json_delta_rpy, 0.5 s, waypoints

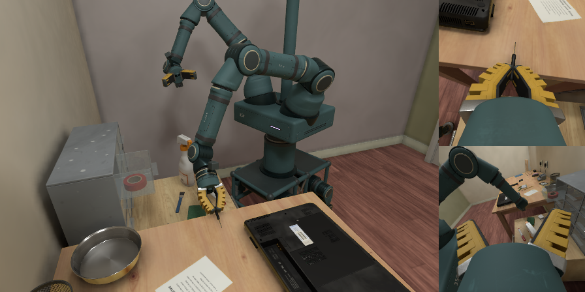R 460 -194 1017, 32 94 -7, 93 -33 -14, 87. L 654 283 738, 30 78 -54, 93 -36 0, 1. Camera 1029 819 1275, -54 -72 -45, -79 61 -4

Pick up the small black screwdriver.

{"right": {"position": {"x": 0.0, "y": 0.1, "z": 0.1}}, "left": {"position": {"x": 6.0, "y": 13.8, "z": 42.0}, "rotation": {"roll": -0.2, "pitch": 0.0, "yaw": 0.0}, "grip": 0.00}}
